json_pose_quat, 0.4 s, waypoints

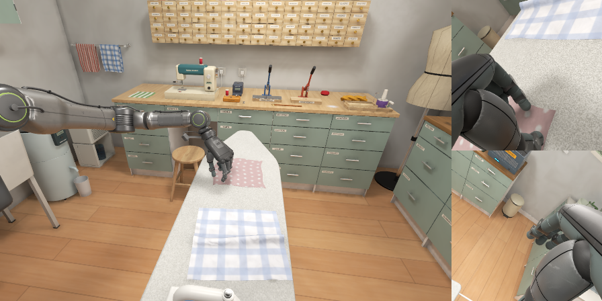R 709 45 1567, 0 0 -100, 100 0 0, 114, tips 18 -13 147, 25 124 148, 5 125 149, -15 125 145, -33 123 122. L 552 618 906, 0 0 -100, -84 55 0, 20, tips 18 -29 148, 18 -82 149, 7 -52 89, -12 -48 79, -25 -46 71. Camera 686 -169 1469, -11 87 -48, 99 14 1
{"right": {"position": [0.709, 0.045, 1.567], "rotation": [0.000, 0.707, 0.707, -0.002], "gripper": 0.114, "thumb": [0.018, -0.013, 0.147], "index": [0.025, 0.124, 0.148], "middle": [0.005, 0.125, 0.149], "ring": [-0.015, 0.125, 0.145], "little": [-0.033, 0.123, 0.122]}, "left": {"position": [0.552, 0.618, 0.906], "rotation": [0.000, -0.475, 0.880, 0.000], "gripper": 0.020, "thumb": [0.018, -0.029, 0.148], "index": [0.018, -0.082, 0.149], "middle": [0.007, -0.052, 0.089], "ring": [-0.012, -0.048, 0.079], "little": [-0.025, -0.046, 0.071]}}

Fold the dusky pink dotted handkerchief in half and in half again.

{"right": {"rotation": [0.000, 0.707, 0.707, -0.001]}, "left": {"position": [0.553, 0.618, 0.897], "middle": [0.007, -0.052, 0.088]}}
